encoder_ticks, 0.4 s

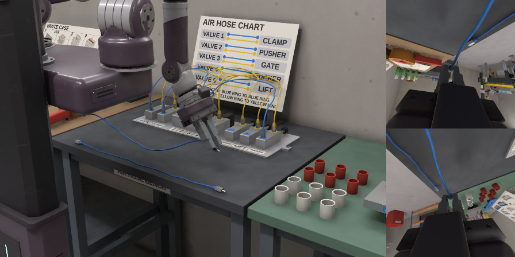R joints -13 18 77 87 -84 31 19, 293 -253 108, 4 -52 -85, 98 -15 14, 13. L joints -13 71 3 116 -65 42 11, 291 275 103, -27 68 -68, -93 -35 2, 13. Torso joints 907. Base. Camera -731 -1020 621, 73 59 -34, 63 -78 -2
1896,2257,2927,3032,1090,2405,2267,13,1905,2860,2086,3365,1310,2522,2176,13,907,0,0,2048

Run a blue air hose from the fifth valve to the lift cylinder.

1989,2164,2944,3059,1033,2340,2281,0,1952,2829,2031,3331,1554,2518,2033,0,907,0,0,2048
